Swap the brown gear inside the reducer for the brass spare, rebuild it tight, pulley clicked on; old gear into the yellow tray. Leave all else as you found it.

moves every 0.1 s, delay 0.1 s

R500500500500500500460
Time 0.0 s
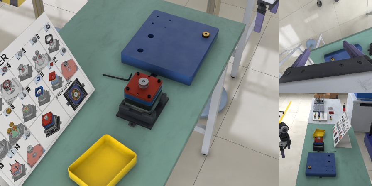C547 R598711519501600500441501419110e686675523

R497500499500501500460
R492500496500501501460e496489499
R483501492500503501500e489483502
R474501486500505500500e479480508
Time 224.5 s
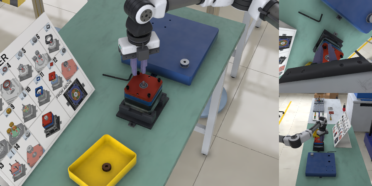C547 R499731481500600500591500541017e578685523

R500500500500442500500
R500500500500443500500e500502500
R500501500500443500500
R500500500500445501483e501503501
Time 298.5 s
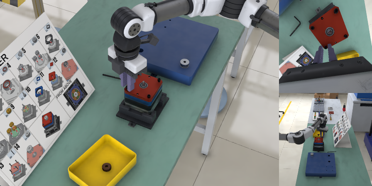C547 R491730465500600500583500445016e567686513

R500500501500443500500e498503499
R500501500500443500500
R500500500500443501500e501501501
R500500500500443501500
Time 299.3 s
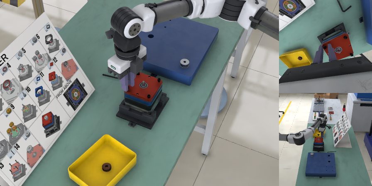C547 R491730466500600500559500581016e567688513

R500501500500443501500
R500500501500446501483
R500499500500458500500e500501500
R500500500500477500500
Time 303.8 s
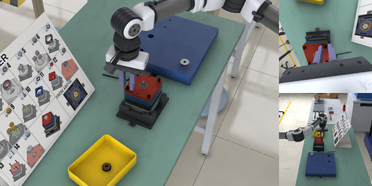C547 R491731466500600500402500521017e568680513

R500500500500443501500
R500500500500443500500e501503501
R500501500500443500500
R500500500500443501500
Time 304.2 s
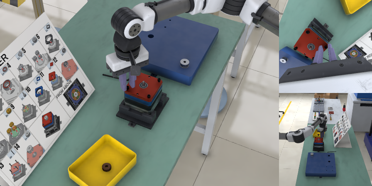C547 R491731465500600500424500435017e568682513

R500500500500443501500e499504500
R500500500501443500500
R500500500501443500500e499502499
R500500500500443500500
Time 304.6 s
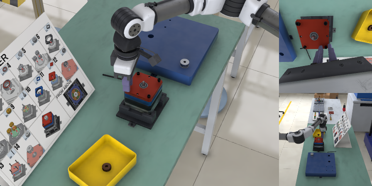C547 R491731465500600500485500401017e568684513

R500500501500443501500e500503501
R500501500500442501500
R500500500500442501500e499503500
R500500500500443500500
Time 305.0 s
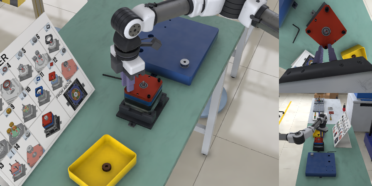C547 R491731465500600500570500429017e567686513

R500500500501443500500e499502499
R500501500501443501500
R500500500500443501500e500499500
R500500500500443500500
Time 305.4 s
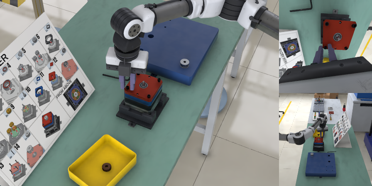C547 R491731465500600500600500502017e567687513

R500499500500443500500
R500500500500443501500e499503500
R500500500500443501500
R500500500500443501500e501500501
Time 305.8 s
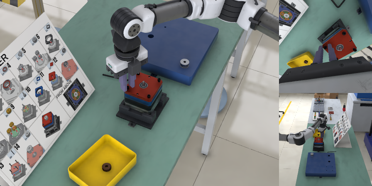C547 R491731465500600500574500567017e567688513

R500501500500443500500
R500500501501443500500
R500500500500445500483e499501499
R500500500500457501500
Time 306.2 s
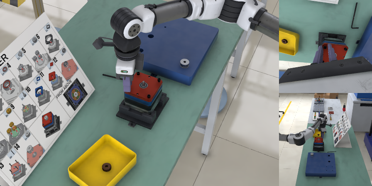C547 R491731466500600500492500600017e567689513

R500500500500476501500
R500500500500510500500
R500500501500539499500e499498499
R500500501500554499500
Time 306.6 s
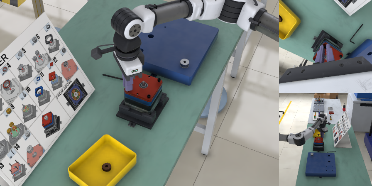C547 R491731465500600500470500595008e567689513

R500500501500558500500e500496500
R500500501500558500500
R500500501500558500500e501497501
R500500501500558499500
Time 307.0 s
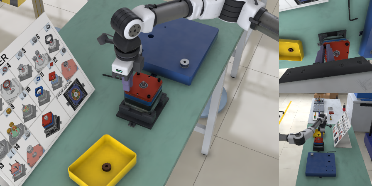C547 R491731465500600500555500584008e567688513

R500500501500558499500e502496501
R500500501500558499500
R500500502500557499500e502496501
R501500502500557499500
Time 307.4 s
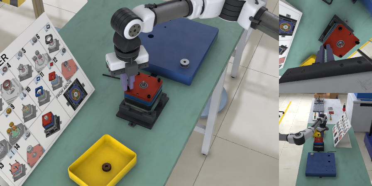C547 R491731465500600499599500517008e567687513

R501500502501558499500e502495501
R501500501501558499500
R501500501500558499500e499496499
R501500501500558499500
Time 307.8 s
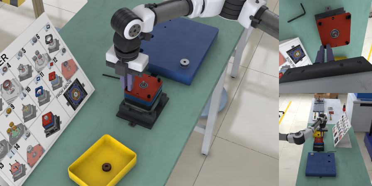C547 R491731465499600500580500440008e567686513

R501500501500558499500e501495500
R501500501500557499500
R501500501500557499500e501495500
R501500501500557499500
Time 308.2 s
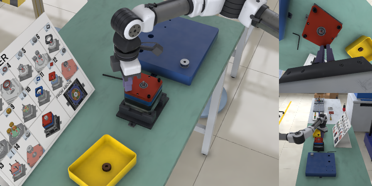C547 R491731465499600500521500402008e567685513

R501500501500558499500e501494500
R501500501499558499500
R501500501499558499500e501494500
R501500500500557499500
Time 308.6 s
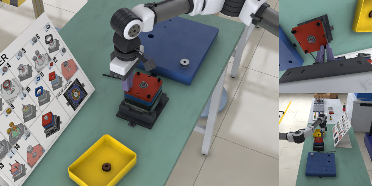C547 R491731465500600500443500418008e568683513

R501500500500557499500
R501500500500557499500e502492500
R501500500500557499500
R501500500500557499500
